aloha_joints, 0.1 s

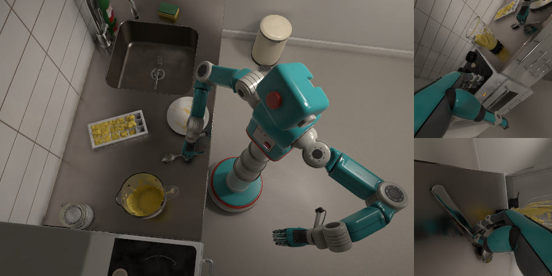R joints 4 59 -39 113 32 -34 -12, 289 -179 18, 29 -20 -94, 58 81 0, 0, tips 9 26 81, 16 36 83, 4 35 81, -6 27 39, -14 27 35. L joints 63 108 -48 121 120 -64 -25, 248 272 282, 0 0 -100, -77 64 0, 63, tips 10 8 81, 14 -69 82, 3 -70 83, -8 -70 80, -19 -69 68. Torso joints 495. Camera 484 107 1153, -26 -24 -94, -77 63 5
[1.108, 1.880, -0.835, 2.103, 2.093, -1.117, -0.441, 1.00, 0.010, 0.008, 0.081, 0.014, -0.069, 0.082, 0.003, -0.070, 0.083, -0.008, -0.070, 0.080, -0.019, -0.069, 0.068, 0.072, 1.034, -0.675, 1.969, 0.564, -0.588, -0.208, 0.00, 0.009, 0.026, 0.081, 0.016, 0.036, 0.083, 0.004, 0.035, 0.081, -0.006, 0.027, 0.039, -0.014, 0.027, 0.035, 0.495]

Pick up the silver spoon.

[1.107, 1.878, -0.835, 2.102, 2.091, -1.118, -0.440, 1.00, 0.010, 0.008, 0.081, 0.014, -0.069, 0.082, 0.003, -0.070, 0.083, -0.008, -0.070, 0.080, -0.019, -0.069, 0.068, -0.024, 1.023, -0.638, 2.055, 0.452, -0.622, -0.135, 0.00, 0.010, 0.026, 0.081, 0.015, 0.035, 0.082, 0.004, 0.036, 0.082, -0.006, 0.027, 0.040, -0.014, 0.026, 0.036, 0.495]
